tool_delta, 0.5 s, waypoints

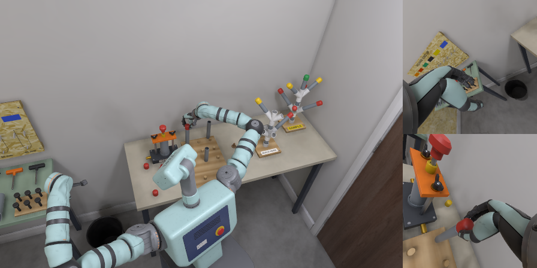R -38 1238 1258, -4 100 -1, -76 -2 65, 23, tips 13 22 105, 20 57 106, 6 58 105. L -507 1055 672, 0 100 0, 62 0 -79, 40, tips 12 -13 105, 20 -66 106, 5 -65 105. Base. Camera 1417, 2 72 69, 100 -3 0

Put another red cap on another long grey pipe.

R500500512500500500485t503523492i498488497m500490496 L500500500500500500501t500500500i500499500m500500500 B500500500
